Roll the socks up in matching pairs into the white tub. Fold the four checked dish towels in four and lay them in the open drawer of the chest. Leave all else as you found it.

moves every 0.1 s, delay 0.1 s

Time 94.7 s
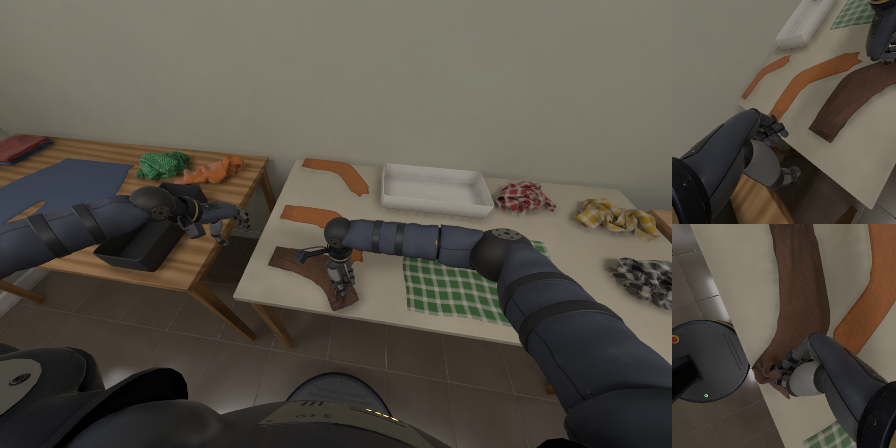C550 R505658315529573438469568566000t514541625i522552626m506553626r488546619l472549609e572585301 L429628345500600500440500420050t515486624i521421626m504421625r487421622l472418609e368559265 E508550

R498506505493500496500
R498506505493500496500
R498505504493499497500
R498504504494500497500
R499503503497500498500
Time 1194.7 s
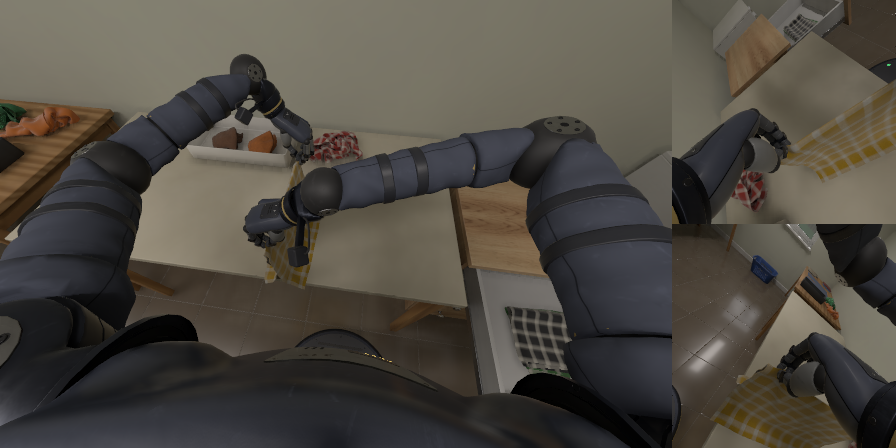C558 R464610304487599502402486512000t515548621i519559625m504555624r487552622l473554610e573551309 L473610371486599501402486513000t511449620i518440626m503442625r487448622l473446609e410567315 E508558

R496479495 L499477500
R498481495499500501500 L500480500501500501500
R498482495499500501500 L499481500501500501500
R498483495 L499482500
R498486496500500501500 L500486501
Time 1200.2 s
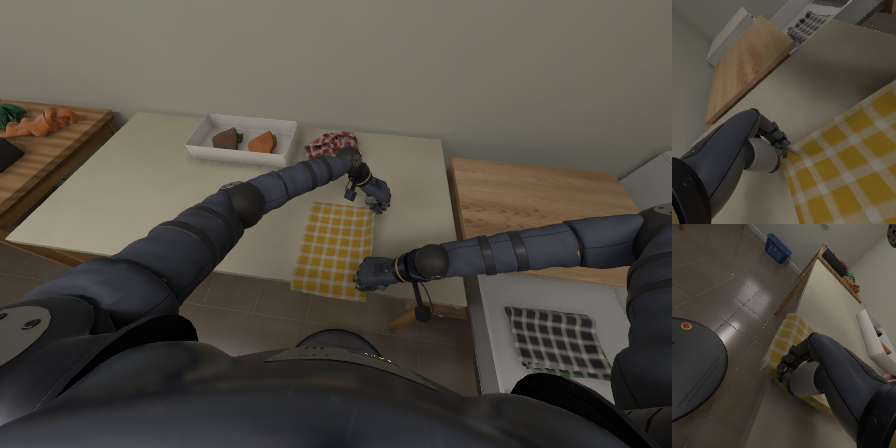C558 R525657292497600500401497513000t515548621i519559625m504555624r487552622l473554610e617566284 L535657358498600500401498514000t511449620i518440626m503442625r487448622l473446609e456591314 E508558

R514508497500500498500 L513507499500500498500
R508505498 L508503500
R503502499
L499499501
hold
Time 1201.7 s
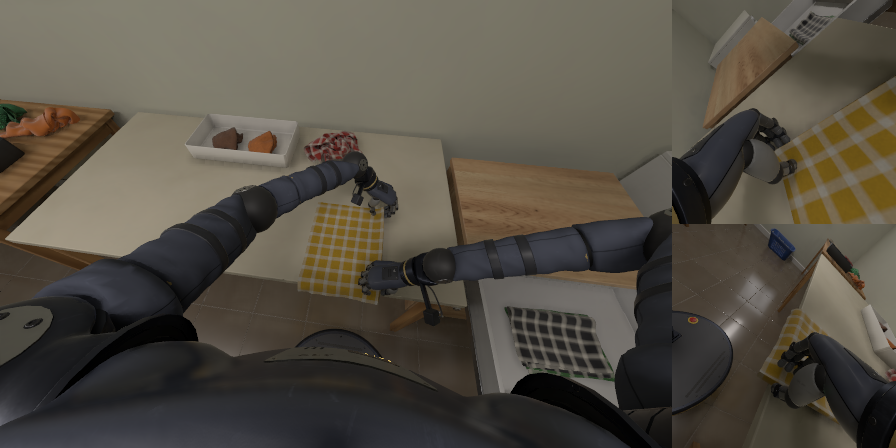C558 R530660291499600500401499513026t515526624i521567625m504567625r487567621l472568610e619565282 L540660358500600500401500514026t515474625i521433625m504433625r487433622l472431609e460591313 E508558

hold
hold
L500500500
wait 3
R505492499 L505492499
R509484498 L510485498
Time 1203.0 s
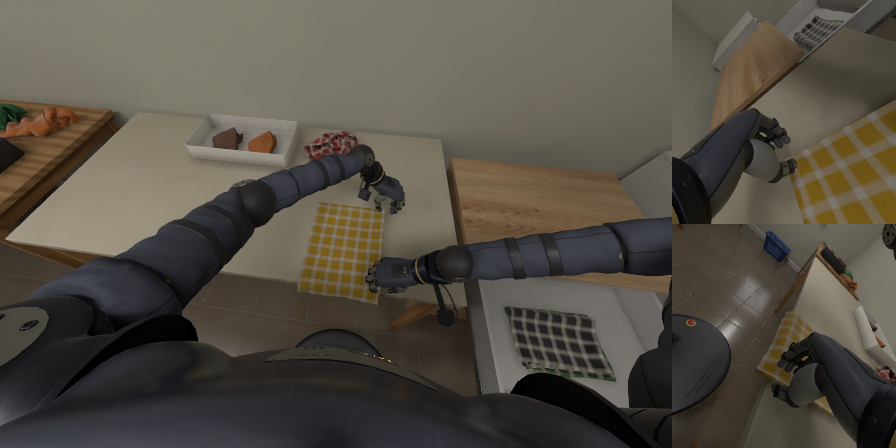C558 R534653291496600501401496516024t515527624i521566625m504566625r487567622l473569610e624560277 L543652357500600501401500512025t515473625i521434625m504433626r487433622l472431609e459589315 E508558

R503495497503507509500 L493488494500495500500
R502495496503508509500 L491489492500494500500
R502496495503508509500 L489491491500494500500
R502497495503508510500 L487492489499494500500
R502498495503508510500 L486493488499494499500
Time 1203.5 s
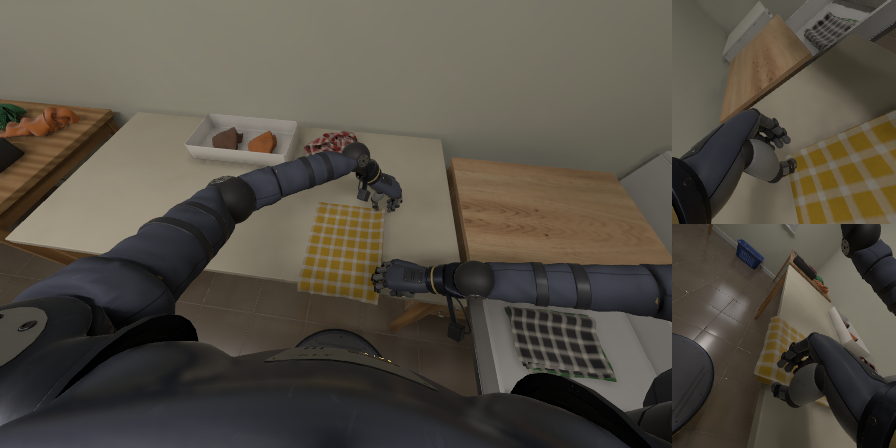C558 R535650289481598507406479529024t515527624i521566625m504566625r487567622l473569610e632567260 L539646354500600501400500501025t515473625i521434625m504433626r487433622l472431609e448588316 E508558

R502498495503509511500 L485494488500493499500
R501499494504509510500t500499500i500502500m500501500r500501500l500501500 L484497488500492499500t500501500i500498500m500499500r500498500l500499500
R501500494504508507500 L483499488502492496500
R500501495504508505500r500501500 L483500488504491493500i500499500r500499500
R499501495504508504500t500498500i500502500m500502500r500502500l500502500 L482500487504490491500t500502500i500498500m500498500r500498500l500498500e465516481
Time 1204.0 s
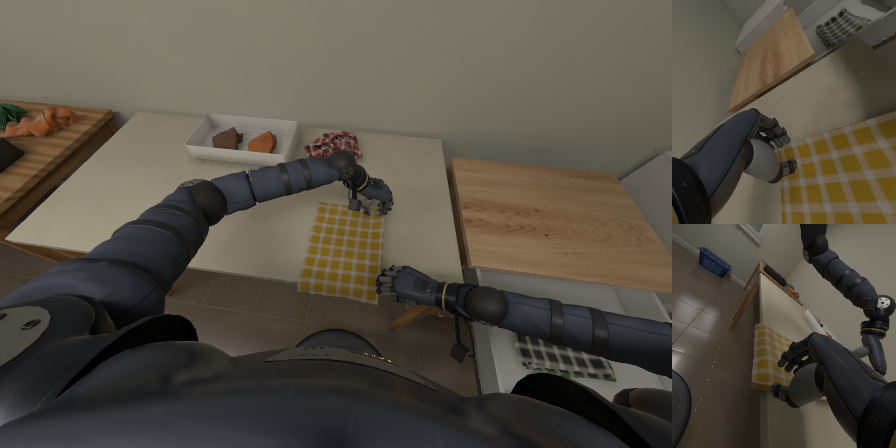C558 R535649287465592518418461541026t515526624i521568625m504567625r487568622l473570610e635579235 L530644347504600503401505486027t515474625i521432625m504432626r487432622l472430609e429591313 E508558

R499501494504508504500i500501500 L481501485504491491500e468526472
R498500495504508504500t500497500i500502500m500503500r500503500l500503500 L479501484504491491500t500503500i500497500m500497500r500497500l500497500e473540458
R498501494504509505500 L476501483505490490500e476548445
R498501493504510505500t500497500i500503500m500503500r500503500l500503500 L472501483505488490500t500503500i500498500m500498500r500498500l500497500e478545437
R498501493505510505500 L469501480506487489500m500498500e479537432
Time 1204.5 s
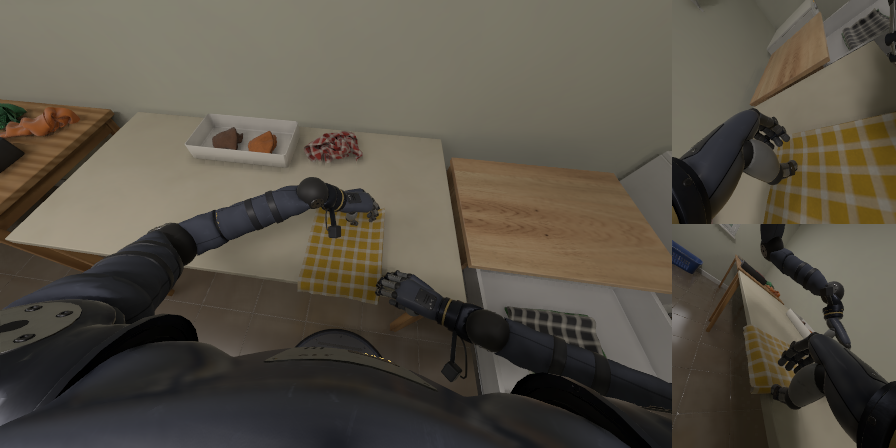C558 R534649284462588529428452549032t515524624i521570625m504570625r487571622l473573610e631587218 L521644340519597513407522471032t515476625i521430625m504430626r487429622l472428609e416606295 E508558

R498501493505511505500t500497500i500503500m500503500r500503500l500503500 L468502478506487489500t500503500i500498500m500498500r500498500l500497500e479529427
R498502492505511505500 L467503476506487489500i500498500m500498500r500498500e482522424
R497502492505511505500t500497500i500503500m500503500r500503500l500503500 L467502475507486488500t500502500i500497500m500498500r500497500l500498500e487516420
R497502492505511505500e461512454 L468502474507486488500t500502500m500498500l500498500e494510416
R497502492505511505500t500497500i500503500m500503500r500503500l500503500e458510456 L470502473506486488500t500503500i500497500m500497500r500498500l500498500e501503416
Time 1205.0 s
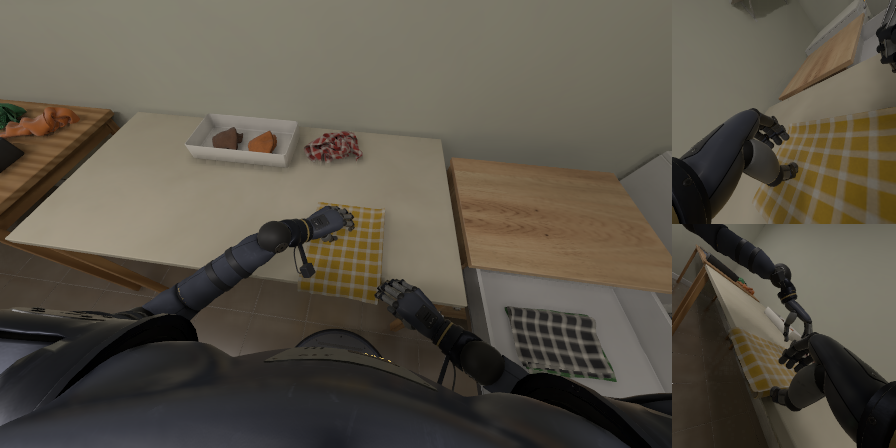C558 R533649281461580546445440558040t515520624i521574625m504574625r487575622l473577610e613597188 L502643327536588532426547452039t515480625i521426625m504426626r487426622l472424609e405621247 E508558

R496502492505511505500e457507461 L472503472506486488500r500498500l500497500e505496420
R496502493505511505500t500497500i500502500m500502500e457505466 L475504472507486489500t500503500i500498500m500498500r500498500e507489427
R496502493506511505500e455503469 L478504472507487490500r500498500e505483437
R496503493507512504500e453502472 L480504470508488490500i500499500m500499500e499479450
R494504493508512504500e450502476 L482506467509489492500e489475464
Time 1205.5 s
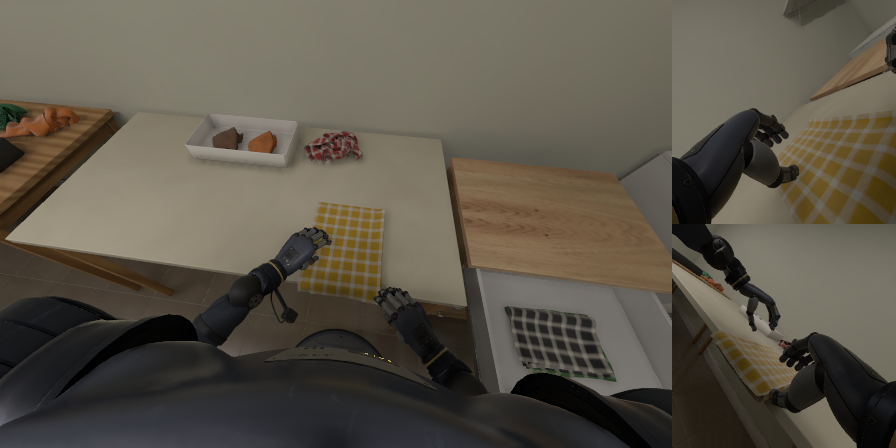C558 R532650277465570562464429561046t514516624i521577625m504577625r487577622l473579610e589600170 L489644313543574552451567444045t515483625i521423625m504423626r487423622l472421609e406614211 E508558

R493506493509512503500 L482509463510490494500e480473478
R492508493509511503500 L483512462510490494500e477476491
R491509494509511503500 L485514462509490494500e480483500
R492510495509510503500e464506499 L487515466509491495500e486491505
R493510496509510503500e475508504 L489515471509492495500e494499507
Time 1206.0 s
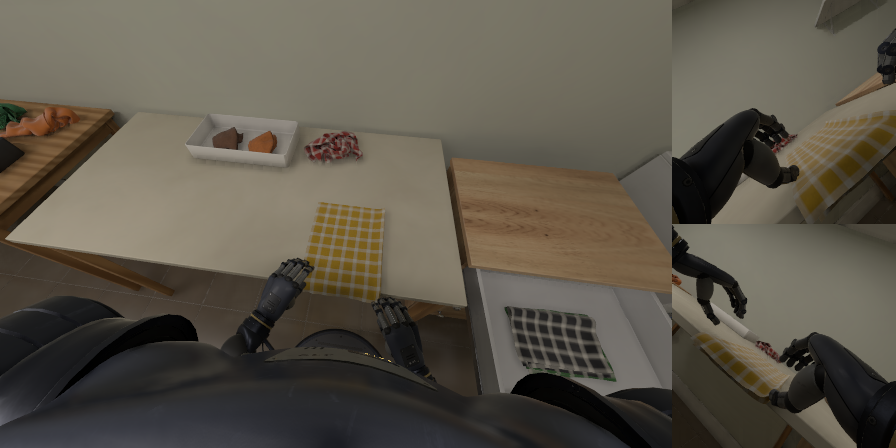C558 R528653274476557579481418554046t514516624i521577625m504577625r487577622l473579610e565601164 L480648293539558572471582450046t515484625i521423625m504423626r487422622l472421609e396603206 E508558

R495510497508510503500e482509507 L492515478508492495500e503505504
R496510498507509503500t501498500i500502500m500502500r500502500l500502500e486510508 L495515484508493495500t500502500i500498500m500498500r500498500l500498500
R497510499508507503500e494514512 L497515491508494495500e513514504
R499510500510505502500t500497500i500503500m500503500r500504500l500504499e501517515 L498514496509496496500t500503500i500497500m500497500r500497500l500497500e510517513
R500510502511503501500t500497500i500503500m500503500e505519519 L498515500510498496500t500503500i500497500m500497500r500497500l500497500e509518519
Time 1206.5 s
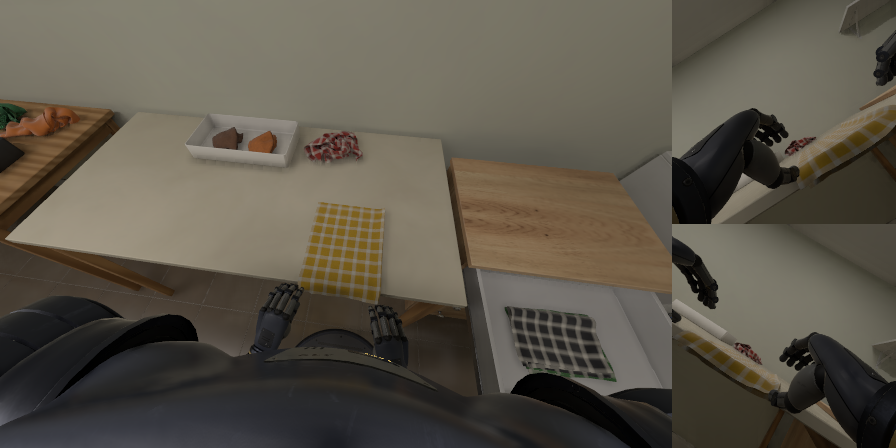C558 R526658273486544589493410543049t515515624i521578625m504579625r487579622l473581610e559606168 L476654285534543584484590460049t515485625i521422625m504421626r487421622l472419609e399607208 E508558

R500511503511502501500t500497500i500503500r500503500l500503500e506520522 L499516501510499496500e511518521
R500512503510502501500t500497500i500503500m500503500r500503500l500503500e507520524 L499516501510499496500t500503500i500497500m500497500r500497500l500497500e512518521
R501513504510502501500t500497500i500503500r500503500l500503500e506520526 L499516500509499497500e514518521
R502513505510502501500t500497500i500503500m500504500r500504500l500503500 L499516500509499497500t501504500i500496500m500496500r500496500l501496500e515517521
R502512506509502501500 L500516501509499497500e518517520
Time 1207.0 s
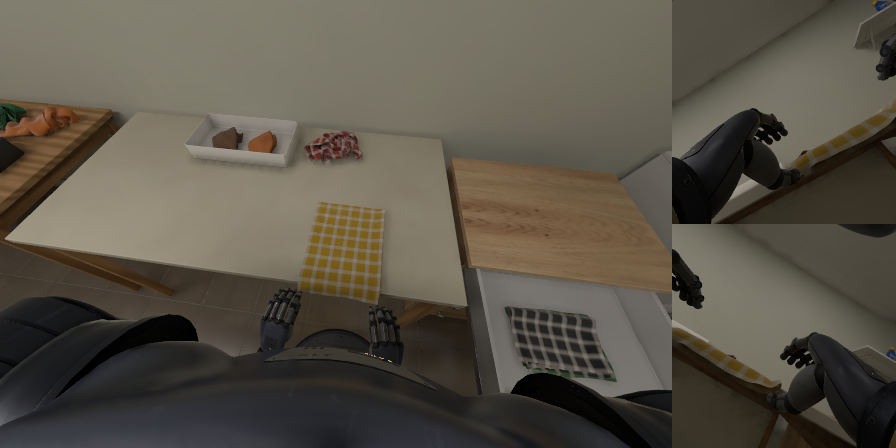C558 R527664275491522597497403522058t515510624i521583625m504583625r487584622l473586609e561619183 L475662285534522591492598479057t514489625i521417625m504417626r487417622l472414609e407618221 E508558

R501512506509501501500t500496500i500504500m500504500r500504500l500502500 L500516502508499497500t500504500i500496500m500496500r500496500e522516517
R501512506508501501500t500497500i500503500l500502500 L500515501508499497500t500503500l500498500e524514512
R501508504505501500500 L500510501
hold
R500500500500500500500 L500500500500500500500
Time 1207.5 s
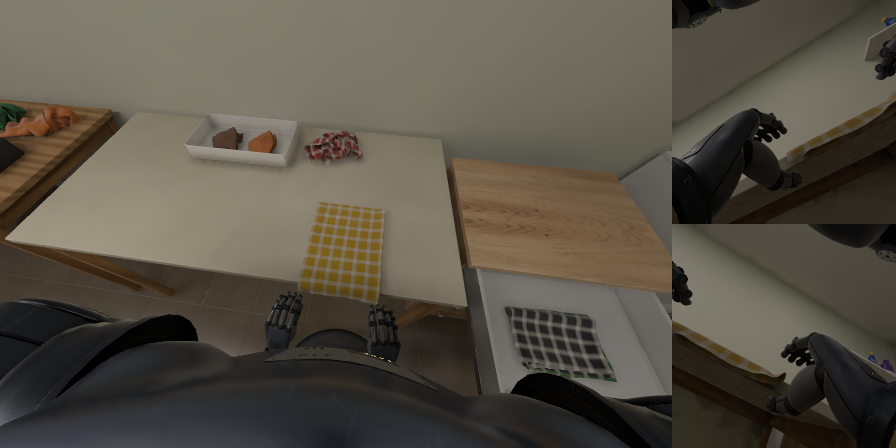C558 R527668277493509599499400509066t515507624i521587625m504587625r487588622l473590609e558624192 L475669285534509594497600492066t515493625i521413625m504413626r487413622l473410609e416624226 E508558

hold
Rt500498500i500501500m500501500r500501500l500501500 Lt500501500i500498500m500499500r500498500l500498499
R501499503 L503500502
R501498506500499500500t500497500i500503500m500503500r500502500l500502499 L505501505500501500500t500503500i500497500m500497500r501497500l500496499
R500497509 L506501508
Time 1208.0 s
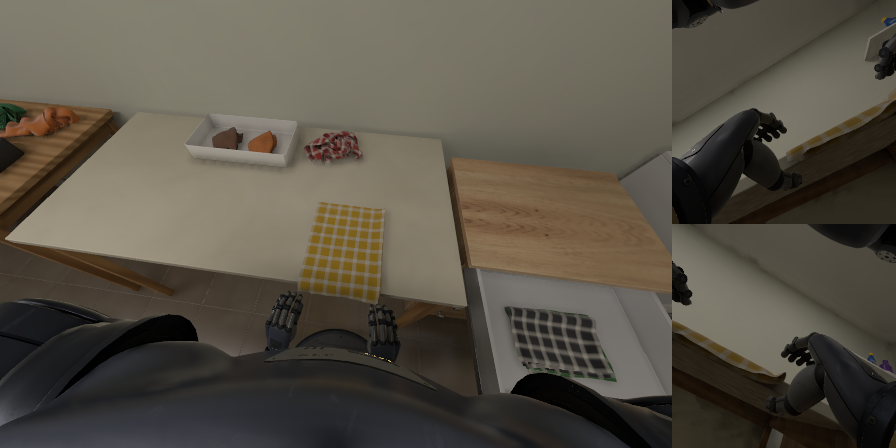C558 R528668278492509599499400509068t515505624i521588625m504588625r487589622l473590609e558624193 L475669286534508594497600492068t515494625i521411625m504412626r487411622l473413610e416625227 E508558

R500497511500499500500 L506501509500502500500
R500498513 L507501511
R499500514l499504499 L507500513
R499500515 L506500514
R499500515 L506500514e501502513
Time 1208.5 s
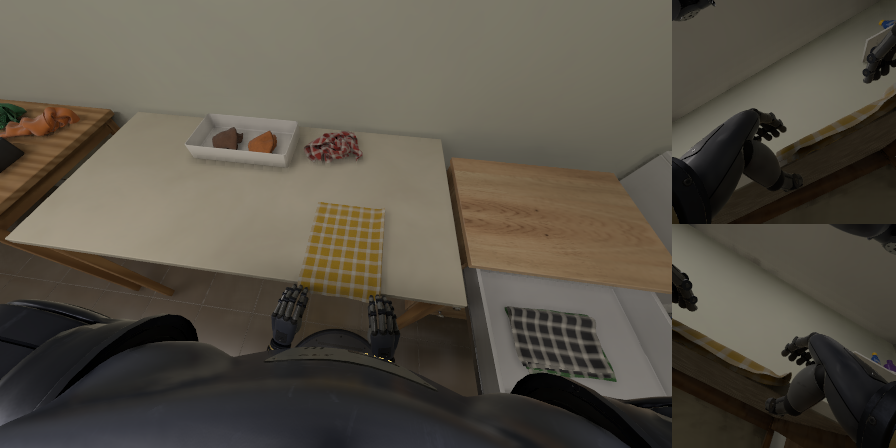C558 R527667284491509599499400509072t515504624i521590625m504590625r487590622l473589609e558626195 L479669291536508593497600492072t515496625i521410625m504410626r488409622l473409609e418626230 E508558

R499500514 L505500512e501502514
R499500512 L504500512
R499500511 L503500510
R499500509 L502499509
R499500505 L501500505
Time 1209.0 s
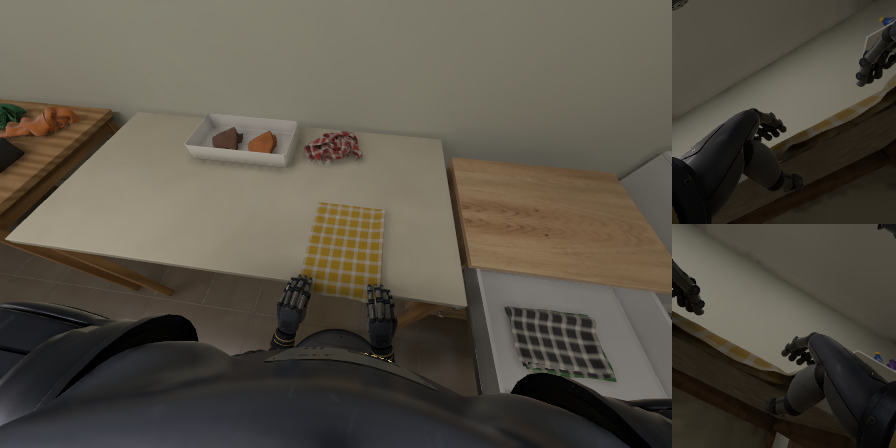C558 R527667291491509599499400509072t515503624i521590625m504590625r487590622l473592608e557627200 L481669298536508593497600492072t515496625i521410625m504410626r488409622l473409609e419627235 E508558

hold
hold
hold
R500499500t500503500i500499500m500499500r501499500l500499500 L500498500t500499500i500502500m500501500r500501500l499500500
Rt501509500i500496500m500498500r501498500l500497501 L500496500t500492500i500505500m500502499r500503500l499501500
R500498500t500505500i500498500m500499500r500498500l500498501 L500495500t500498500i500502500m500501500
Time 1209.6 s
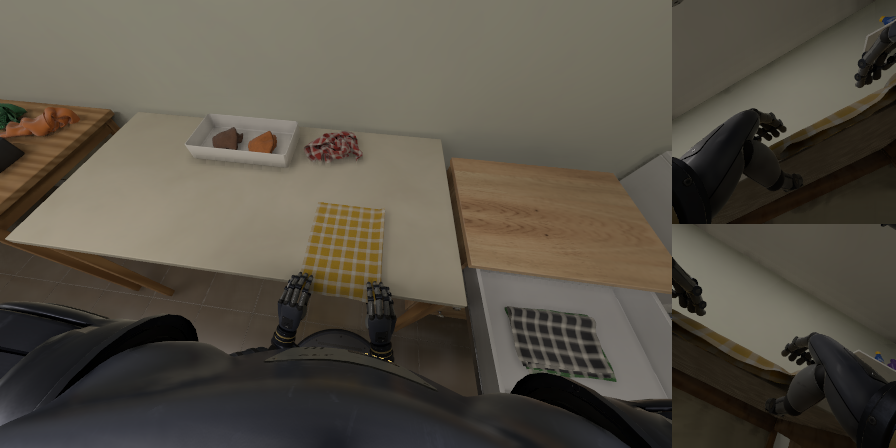C558 R526667293491509599499400509072t515504624i521590625m504590625r487590622l473592608e557628201 L481669299536508593497600492072t515496625i521410625m504410626r488409622l473409609e419627236 E508558

Rt501513500i500493500m500495500r500497500l499499500 L500496500t501487499i500507500m500504499r500504500l500501500
R500498500t500501500i500499500m500499500 L500496500t500500499i500501500m500503500
Rt500499500i500497500m500496500r500497500l500498500 L499496499t500494500i500505500r500503500l499500499
R500499499l500499500 L499497499499499500500t499504500i500499500m500502500l499498499
R500499499t500498500i500498500m500496500r500497500l500498500 L500498500t500501500i500501500m500503500r499502500l499498499
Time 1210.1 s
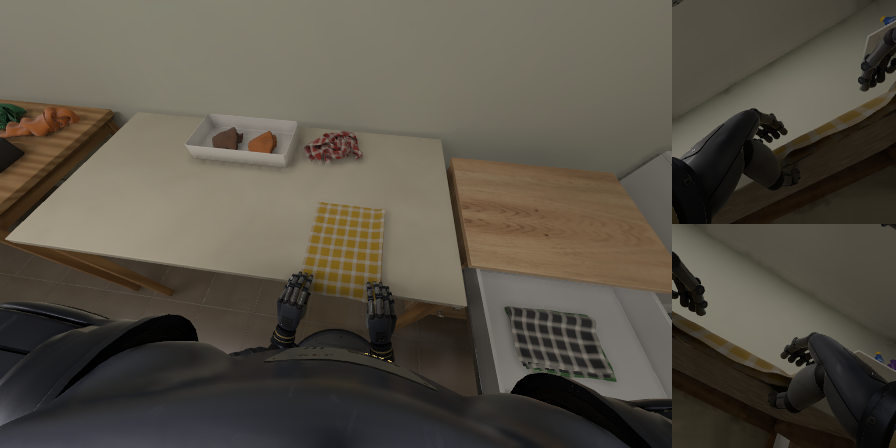C558 R526666293491509599499400509059t515512624i521585625m504587625r488586622l473588609e557627200 L481667299536508593497600492059t515488624i521416625m504414625r488414622l473416610e417626236 E508558

R500499499500499501500t500504500m501500500 L500498500t500502500
R500499499t500501500i500499500m500498500 Lt500499500m500500501r500502500l499497498
R500499498500500500500 L500499498t500499500i500501500m500501500l499497499
R500500497t500499500m499500500r500499500l500499500 L499499497l499496498
R500500496i500499500m500499500 L499499496i500501500m500502500l499498498
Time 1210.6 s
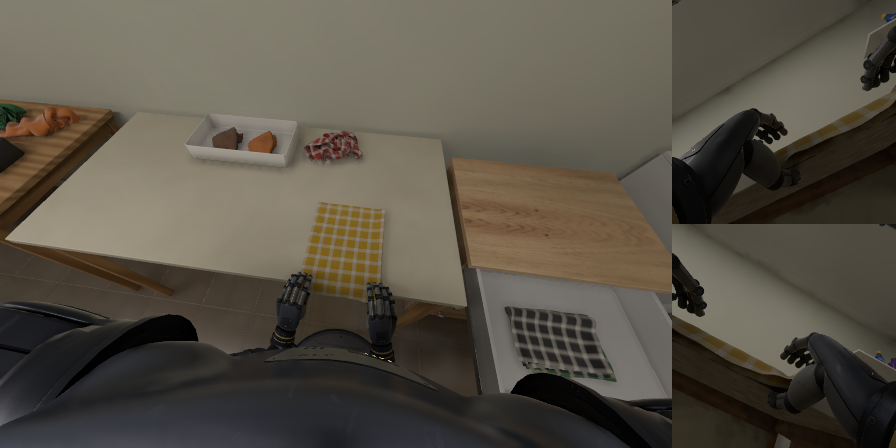C558 R526666292490509599500400509056t515512624i521583625m504583625r488584622l473586609e558627199 L481666298535509593497600491058t515489624i521417625m504416626r488417622l473417611e416626235 E508558

R500499496r500499500l500499500 L499500497t500499500m501500500r500501500l499496498
R501499496t500505500i500497500m500498500 L499500497i500501500m500501500l499499499
R501499497t500502500m500497500r500498500l500498500 L498499496r500502500l500500499
R501499497t500508500i500496500 L498499496t500493500i500504500m500502500l500503500
R500499497t501514498i500492499m500496499r500493500l500494500 L499499497t500497500m500503500r500503500
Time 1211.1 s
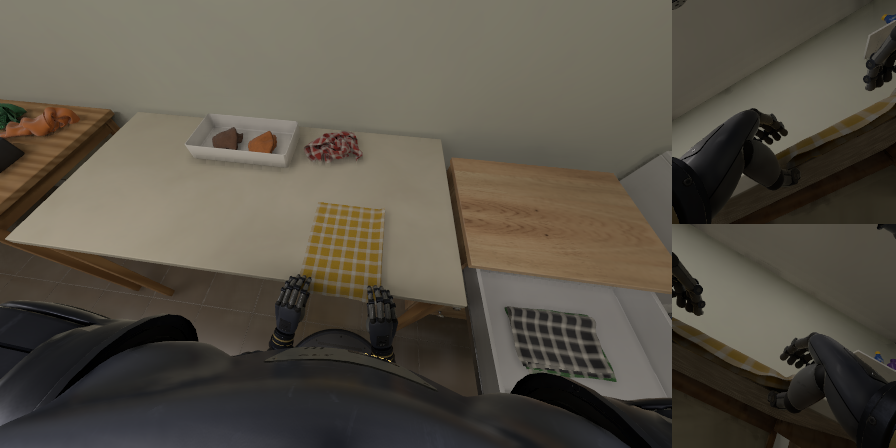C558 R527666290491509599500400509052t515514624i521580625m504581625r488582622l473583609e558626197 L480666296535509593497600491055t515488624i521418625m504418625r488418622l472416609e415625234 E508558

R500498497t501514498m500496499r500496500l500496500 L499498498t500496500i500505500m500505500r500504500l500505500
R500497498t500512498i500492499m500494499r500492500l500493500 L499497499t500491499i500505500m500503500r500506500l500506500
R500496498t500513498i500494500m500495500r500494500l500494500 L500497499t500498500i500503500m500503500r500503500l500502500
R500495498501500500500t500516497i500494500m500495500r500494500 L500497498t500494500i500508500m500509500r500508500l500508500
R500496497t501514497i500494499m500495500r500495500l500495500 L499497497t500492500i500510500m500512500r500506500l500511500
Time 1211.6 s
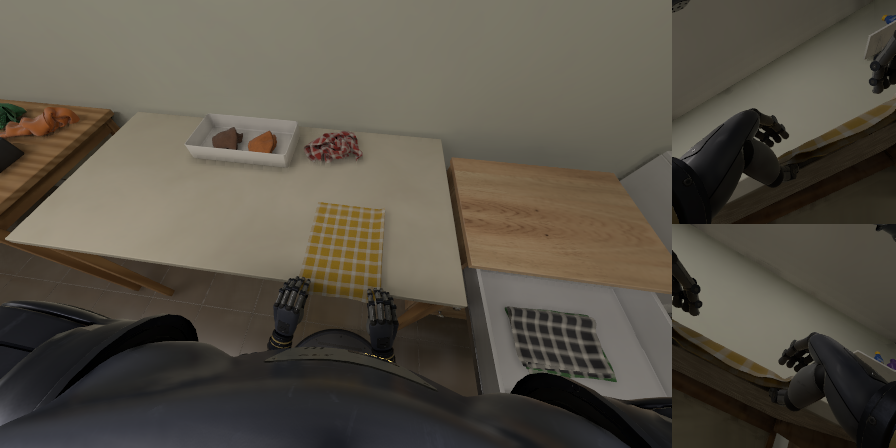C558 R527665289491509599500400509033t516524624i521570624m504574624r488573622l473575609e558626196 L480664295535509593497600491041t515479624i521425625m504423625r488424622l472422609e414625233 E508558

R500497498t501510497i500493498m500493499r500495500l500494500 L499497498t500495500i500503500m500501500l500506500
R501499499t499493503i500500501m500499501r500497500l500498500 Lt501482496i500509498m500503499r500505500l500504500
R501501499t498493504i500501502m500497501r500495500l500495500 L499501500t500498500i500505500m500505500r500506500l500505500
R501502499t499494503i500501502m500497501r500495500l500495500 Lt500499501i500504500m500505500r500506500
Rt500501501i500497500r500495500 Lt499503502i500502501m500504500r500506500l500506500
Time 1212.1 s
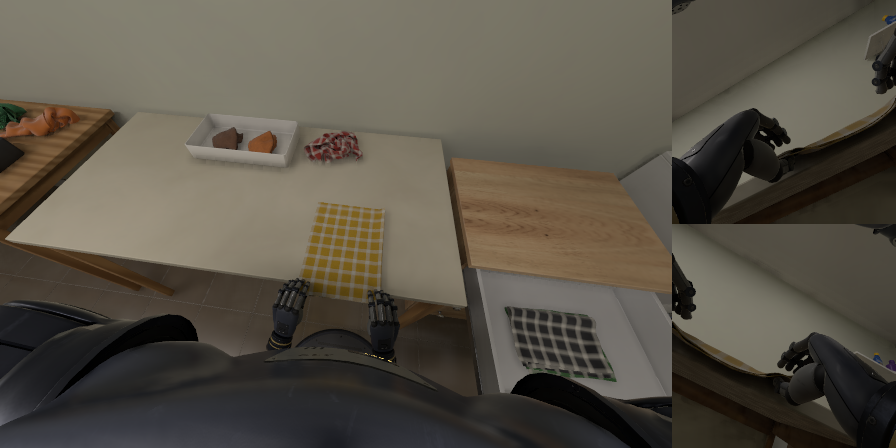C558 R527664288491508599499400508021t515532624i521566625m504569625r488567622l473569609e559625195 L479664295535509593497600491017t516466622i521436624m504432625r488433622l472432609e413624233 E508558

Rt500504500i500495500m500495500r500495500l500495500 Lt500499501i500504500m500505500r500506500l500506500
Rt500504500i500495500m500495500r500495500l500495500 Lt500496500r500506500l500506500
Rt500504500i500495500m500495500r500495500l500495500 Lt500495500i500505500m500505500r500506499l501506500
Rt500504500i500495500m500495500r500495500l500495500 Lt500495500i500505500m500505500r500506499l501506500
Rt500504500i500495500m500495500r500495500l500495500 Lt500495500i500505500m500505500r500506500l500506500
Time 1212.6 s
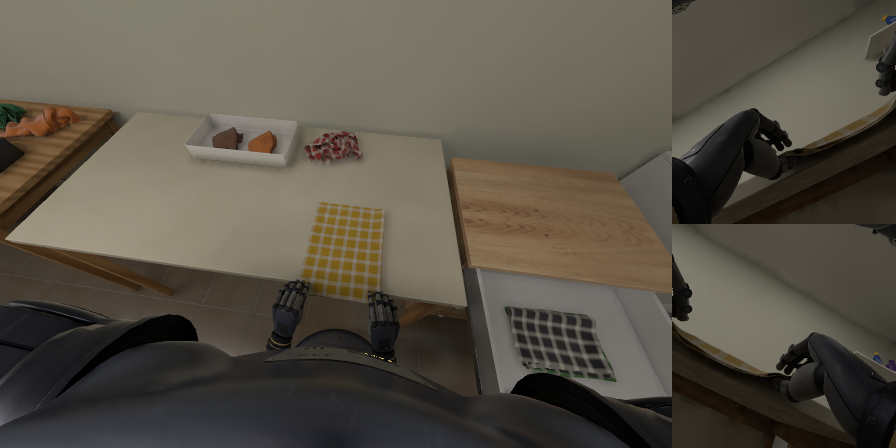C558 R527664288491508599499400508011t515535624i521560625m504561625r488559622l473561609e559625195 L479664295535509593497600491012t515467624i521441625m504439625r488442622l472441609e413624233 E508558

Rt500504500i500495500m500495500r500495500l500495500 Lt500495500i500505500m500505500l500506500
Rt500504500i500494500m500495500r500494500l500495500 Lt500495500i500505500m500505500r500505500l500506500
Rt500505500i500494500m500495500r500494500l500495500 Lt500495500i500505500m500505500r500505500
Rt500506500i500493499m500494500r500494500l500494500 Lt499493500i500507499m500505500r500505500
Rt500508499i500493498m500494499 Lt499492499i500507498m500506499
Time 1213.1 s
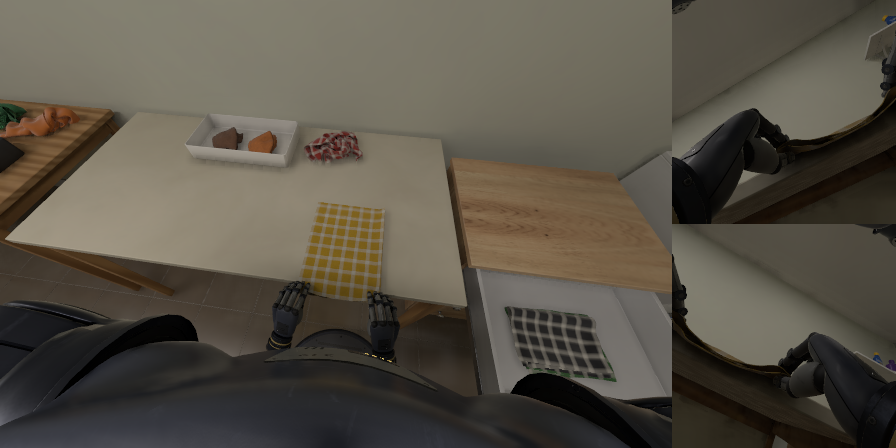C558 R527664288491508599499400508002t515538626i521554627m504555626r488550622l473552610e559625195 L479664295535509593497600491001t516463626i521446627m504447626r488451622l472451610e413624233 E508558

Rt500504499m500493499 Lt499496499m500507499
Rt501517494i499490496m501494497r500499499 Lt501478492i498513495m500507496
Rt503532486i497482492m501491494 Lt504464483i497521491m501510494
Rt506545476i496475488m501488492 Lt506454474i496526487m502512492
Rt506545474m501487492
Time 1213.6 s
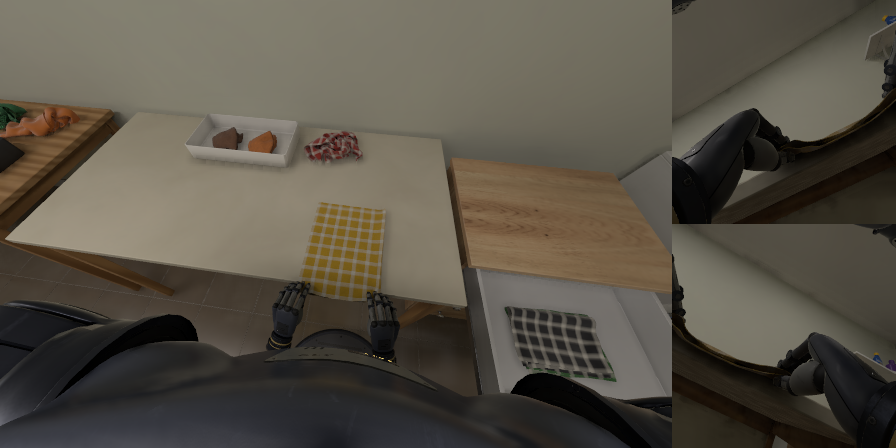C558 R527664288491508599499400508000t515538626i523552626m504553627r487547622l473549610e559625195 L479664295535509593497600491000t515462626i521447626m503448626r488453622l472451610e413624233 E508558

Rt506544475
Ri496474487
hold
hold
R501492502497500500500 L500493501498500501500
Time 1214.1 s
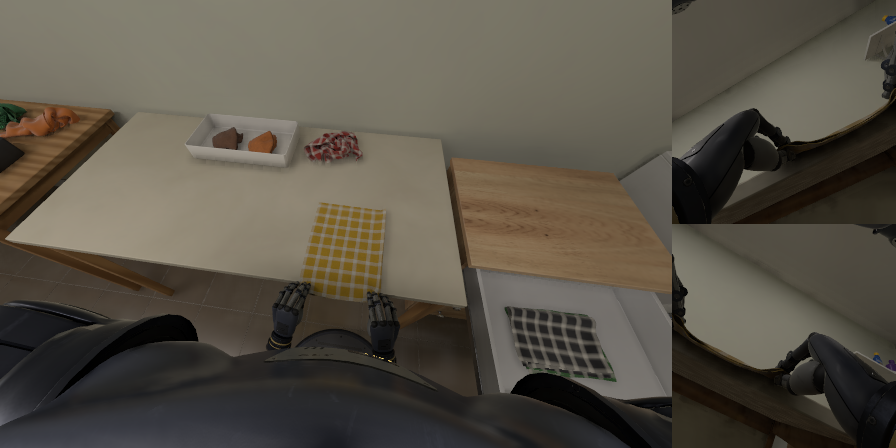C558 R527664288491508599499400508000t514540625i522553627m508553626r487548622l473549610e559625195 L479664295535509593497600491000t516461626i522448626m509448626r488453622l472451610e413624233 E508558

R501485504494500499500 L500485504495501503500
R502480506492500499500e514489480 L500480506493501503500
R503478509491500499500e520490482 L500478508492500503500
R504476512489500499500e524490485 L502476511490500504500
R505475514488500499500e519489486 L503475514489500505500
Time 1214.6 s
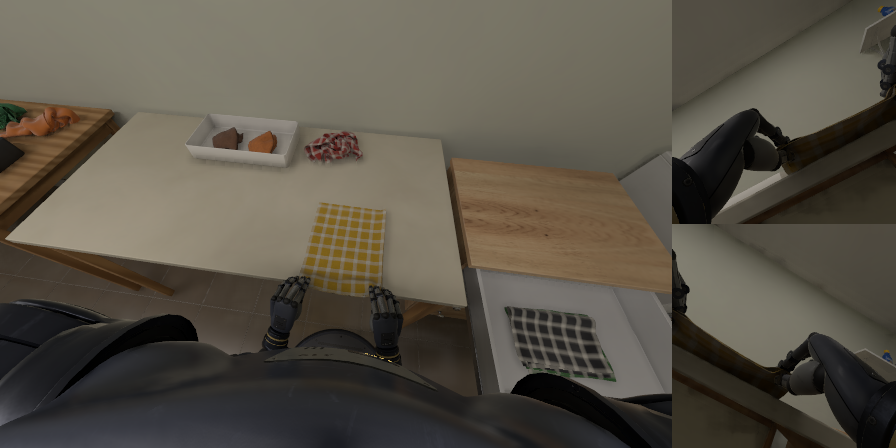C558 R528656291491520598498402520000t514540625i522553627m508553626r487547621l473549610e565621187 L480656298535520592493598482000t516461626i522448626m509448626r488453622l472451610e404619231 E508558

R505475517488500499500e509490487 L504475518489500504500
R505476520488500499500m497487493 L505477520489500504500
R505479520489500499500 L505480520490500504500
R506483519490501499500 L505483519491500504500e496496497
R505486518492501499500i497473487 L506486518492500503500
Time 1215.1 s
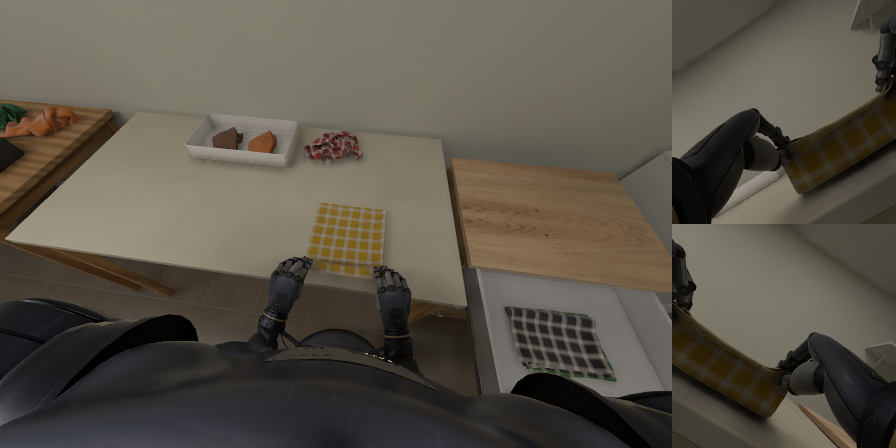C558 R530645300491541591496409541000t513540625i521553626m502553626r487547621l473549610e569617181 L482645307532541585485591462000t516461626i522448626m509448626r488453622l472451610e395613231 E508558

R504489515493500499500 L505488515493500502500
R503494508 L503494509
L501498503t505456475
R501500500
hold
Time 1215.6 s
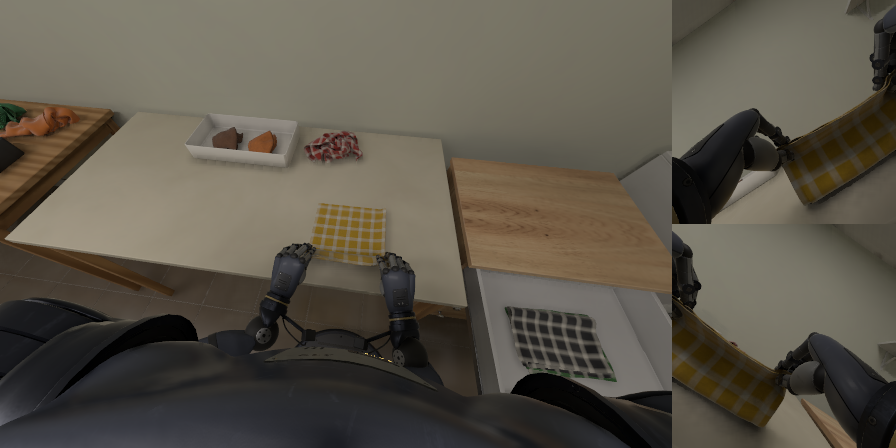C558 R532640306492550586495413550000t512540625i522553626m501553626r487547621l473549610e564617181 L484640313531550581482587453000t516460626i522448626m509448626r488453622l472451610e395613230 E508558

hold
hold
R500499500 L500499500
R500494500e500494500 L500495500e500494500
R500488500e500487500 L500488500e500487500
R501482500e500481500 L500482500e500481500
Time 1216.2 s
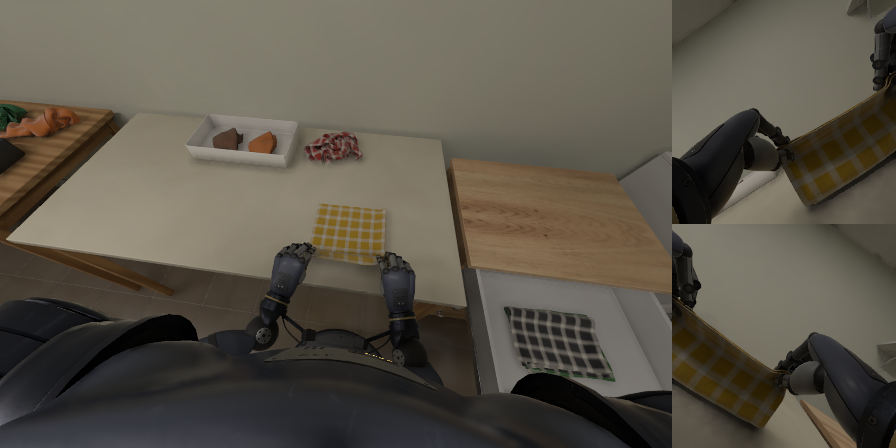C558 R532640306492550586495413550000t512540625i522553626m501553626r487547621l473549610e564618181 L484640313531550581482587453000t516461626i522447626m509448626r488453622l472451610e395613230 E508558

R501477500e500479499 L500477500e499478500
R500472500e499477498 L500472500e498477499
R500475500e499478498 L499475500e499477499
R500479500e500479500 L499479500e500479500
R500480500e501479500 L500480500e500479500
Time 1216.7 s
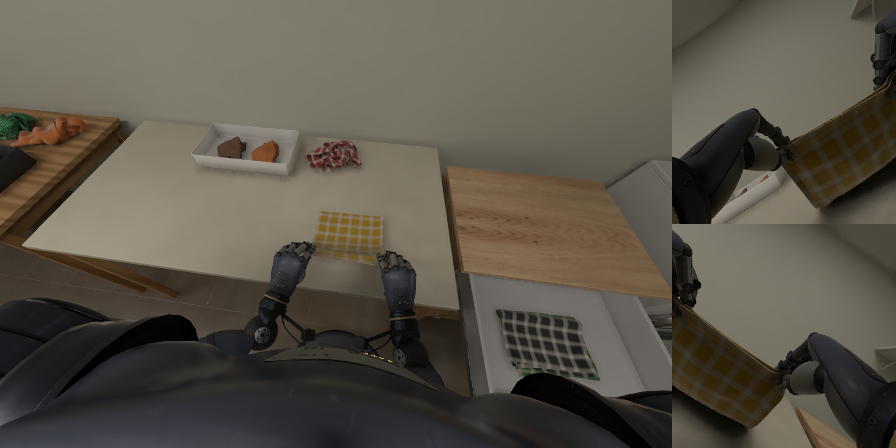C558 R532639306492550586495413550000t512541625i522553626m501553626r487547621l473549610e563618180 L484639313531550581482587453000t516461626i522448626m509448626r488453622l472451610e395613230 E508558

R500478500e500478499 L500478500e500479500
R501478500e500478499 L500478500e500479500
R501479499e501479500 L500480500e500479500
R500479500e501479500 L500480500e500479500
R500480500e500479500 L500479500e499479500
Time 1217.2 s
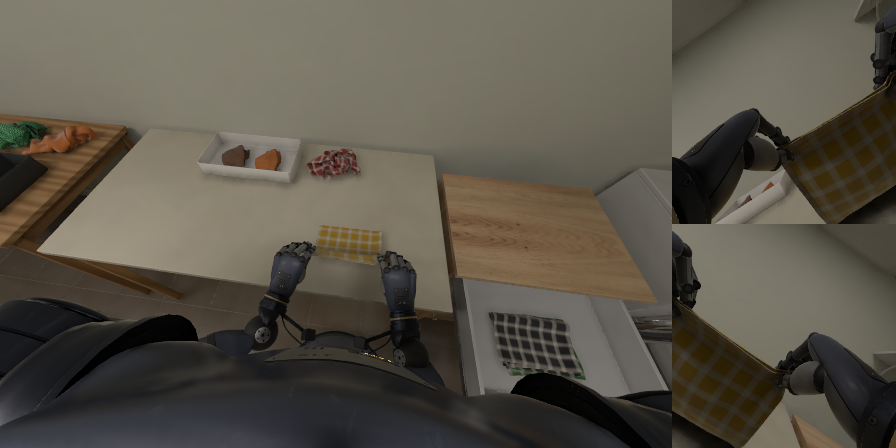C558 R532639306492550586495413550000t512541625i522553626m501553626r487547621l473549610e564618180 L484639313531550581482587453000t516461626i522448626m509447626r488453622l472451610e395613230 E508558

R500480500e500479500 L499479500e499479500
R500480500e501479500 L500480500e500479500
R500482500e501479501 L500482499e501479500
R501487500e502482502 L500487499e501482501
R501494500e502490501 L500493500e500490501
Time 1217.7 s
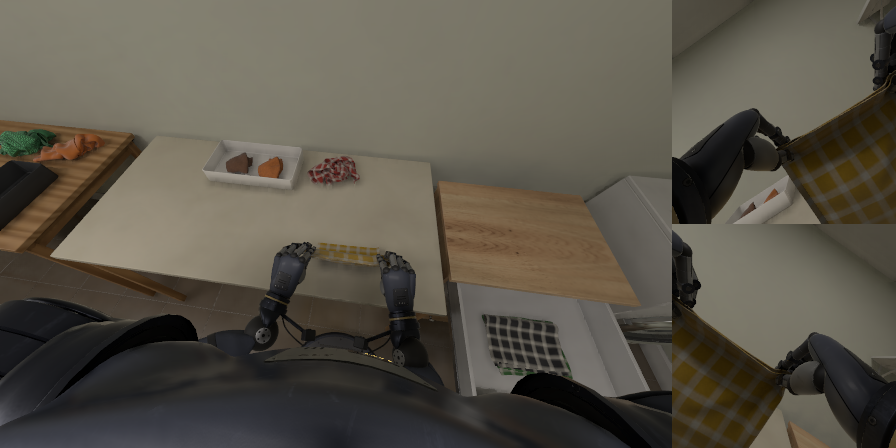C558 R532640306492550586495413550000t512541625i522553626m501553626r487547621l473549610e564617181 L484640313531550581482587453000t516461626i522448626m509448626r488453622l472451610e395613230 E508558

R500498500e501497500 L500498501
hold
hold
hold
R503495504498500500500 L502495504499500501500
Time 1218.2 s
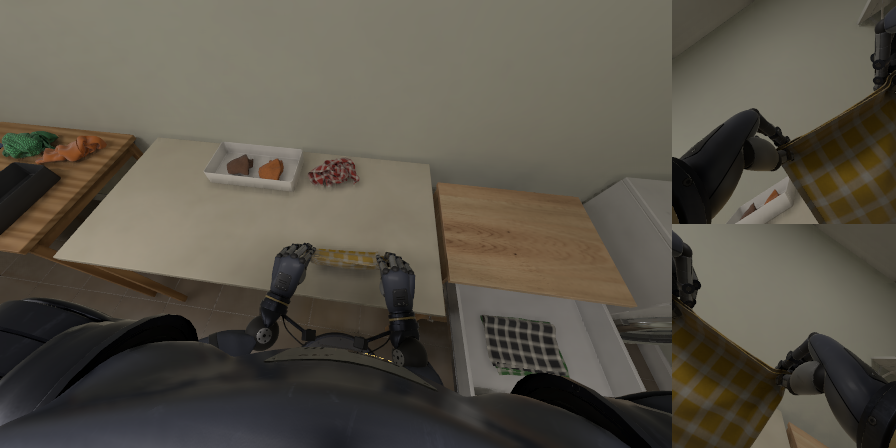C558 R532641306492550586495413550000t512541625i522553626m501553626r487547621l473549610e564617181 L484641313531550581482587453000t516461626i522448626m509448626r488453622l472451610e395613230 E508558

R505491509497500500500 L504490509497500501500
R506488512496500500500 L505487513496500501500
R506486514495500500500 L505486515495500502500
R506483516495500500500 L505483516495500502500
R507481517494501499500 L506481517495500502500
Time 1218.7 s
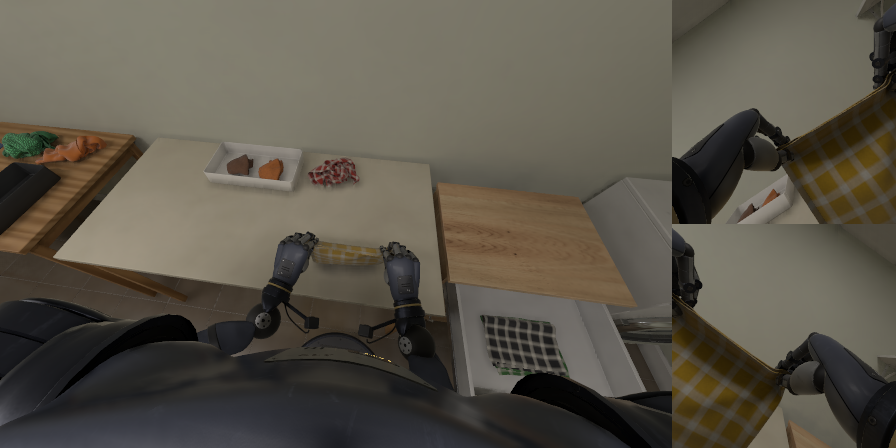C558 R535634313492557582495418556000t512540625i522553626m501553626r487547621l473549610e557619183 L486634320529557577480582447000t516460626i522448626m509448626r488453622l472451610e398615230 E508558

R508479518494501499500 L507479518494500502500
R508477518493500499500 L507477519494500503500
R508476518493500499500e476509522 L507475519494500503500
R508476518493500499500e485511526 L507475518494500503500
R508476517494500500500e490512529 L506477517494500502500
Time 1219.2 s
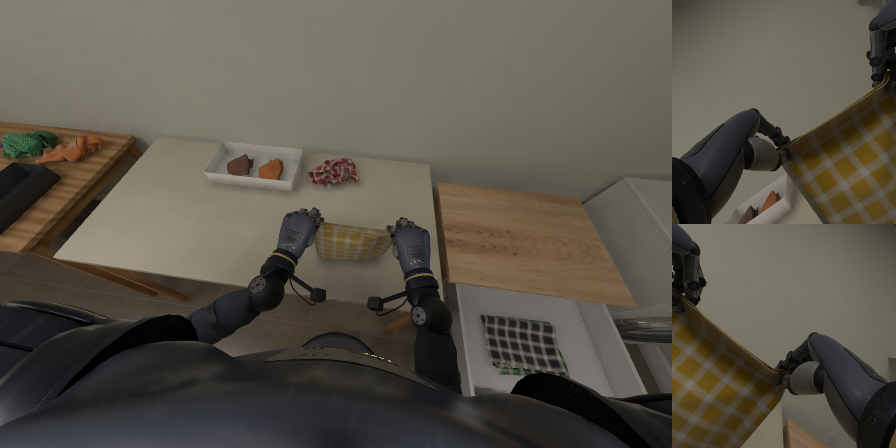C558 R538624321493566575494425565000t513541625i522553626m501553626r487547621l473549610e545621190 L490623328527565571477576439000t516461626i522448626m509447626r488453622l472451610e401618238 E508558

R507477515494500500500e495511529 L505478515494500502500
R506479512495501499500e500510528 L504480512495500502500
R505481511496501499500e505510527 L504482510496500502500
R504483509496500500500e510509526 L503484509496500502500
R503485508497500500500e512508523 L502486508496500502500
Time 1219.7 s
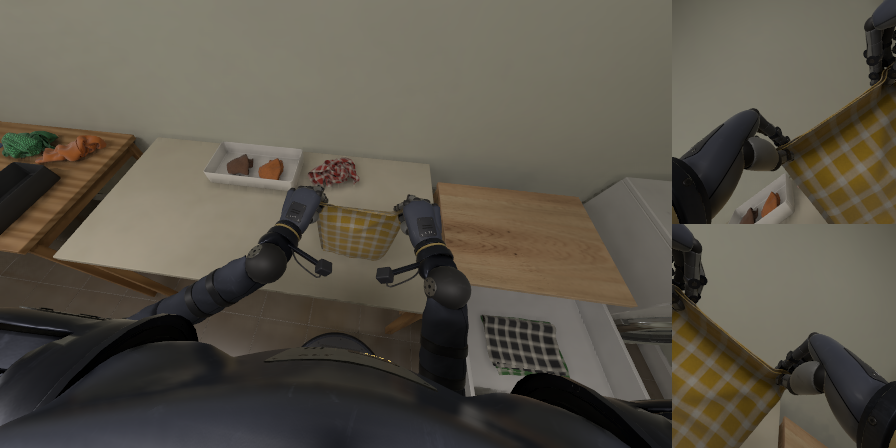C558 R541613328494573568494431572000t513541625i522553626m501553626r487547621l473549610e543627205 L493613335525572564474569433000t516460626i522448626m509447626r488453622l472451610e403618255 E508558

R502492505498500499500 L501491505
R501497501t508542476
hold
hold
E499499
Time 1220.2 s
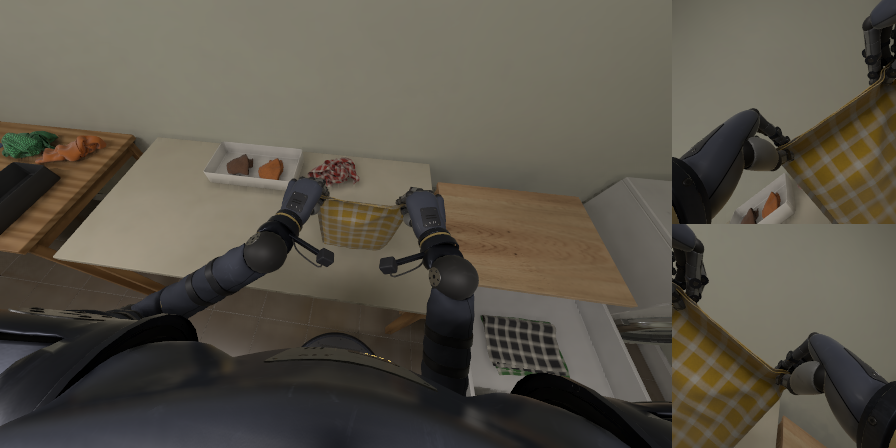C558 R542610330494575566494433574000t513541625i522553626m501553626r487547621l473549610e545629211 L493610337524574562473567431000t516460625i522448626m509447626r488453622l472451610e404618261 E508558

E489496
E473490
E465487
E472489
hold
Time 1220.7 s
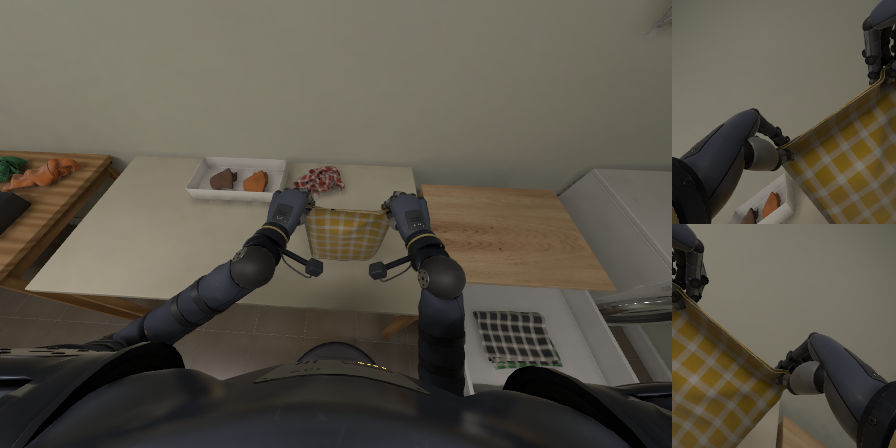C556 R531611333487575565486433573000t513541625i522553626m501553626r487547621l473549610e547630215 L482611335518574564480567428000t516460625i522448626m509447626r488453622l472451610e401619250 E502556

hold
hold
hold
hold
hold
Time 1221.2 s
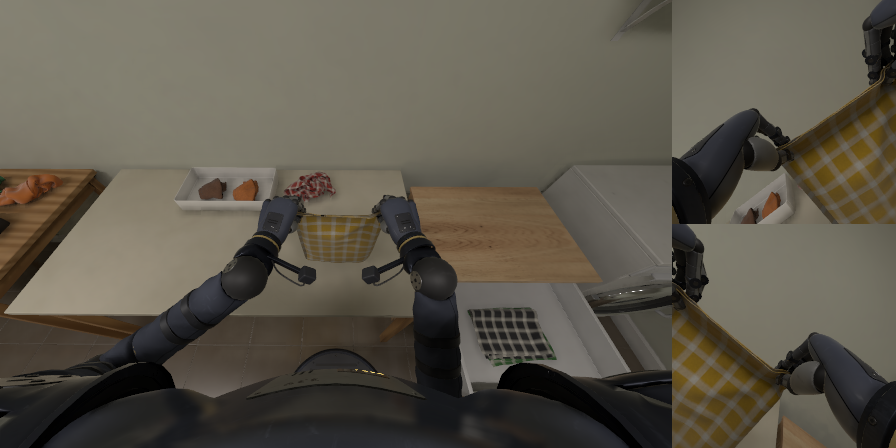C555 R528611334485575565483433573000t513541625i522553626m501553626r487547621l473549610e548630216 L479611334516574565483567428000t516460625i522448626m509447626r488453622l472451610e401619246 E500555

hold
B500500498
B499500494
B498500487
B497500481
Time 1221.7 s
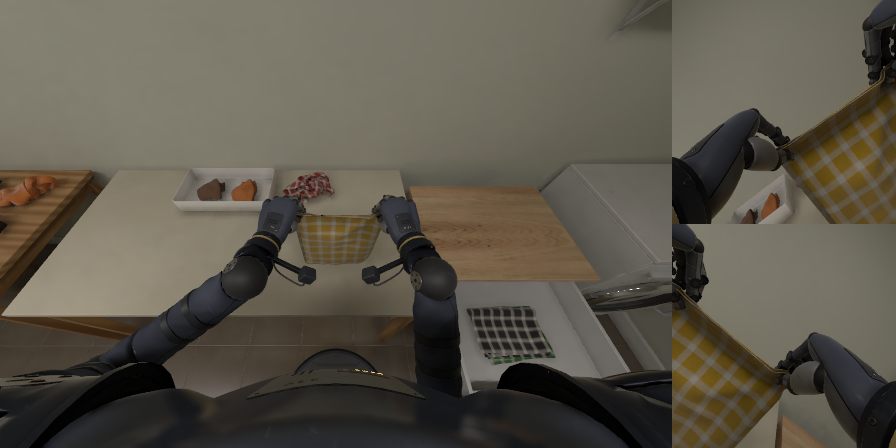C555 R528611334485575565483433573000t513541625i522553626m501553626r487547621l473549610e548630217 L479611334516574565483567428000t516460625i522448626m509447626r488453622l472451610e401619246 E500555

B496500474
R501500500 L500500500 B495500468
B494500462
R501500500 L500501500 B493500457
B492500452
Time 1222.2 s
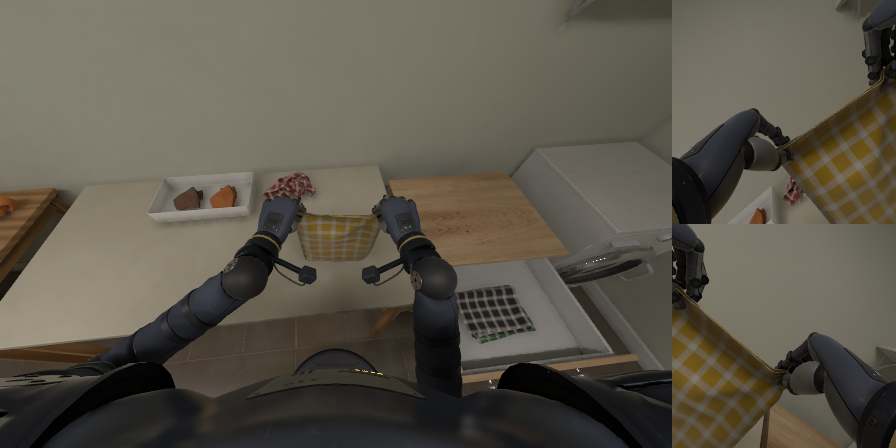C555 R528611334485575565483433573000t513541625i522553626m501553626r487547621l473549610e548631218 L479611334516574565483567428000t515460626i522448626m509447626r488453622l472451610e400619245 E500555

R501500499 B491500447
B491500442
B490501437
R501500500 B489501433
L500500500 B488501429
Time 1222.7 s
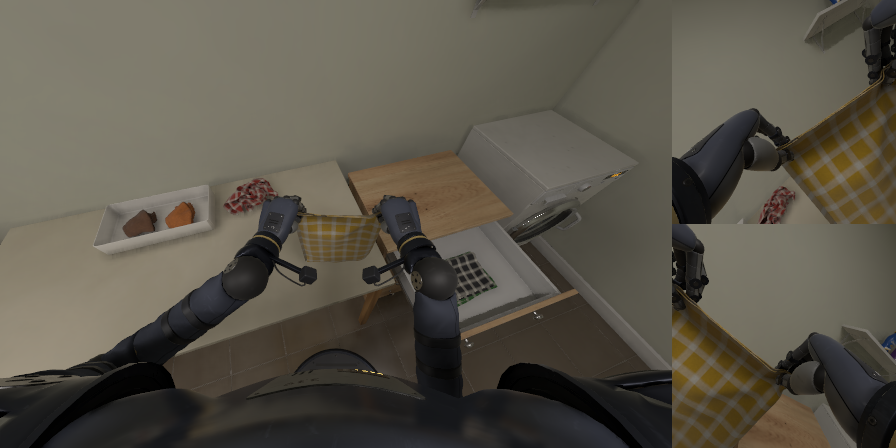C555 R528611334485575565483433573000t513541625i522553626m501553626r487547621l473549610e548631218 L479611334516574565483567428000t515460625i522448626m509447626r488453622l472451610e400619244 E500555

B488501426
B488501423
B487501421
B487501418
B487501416
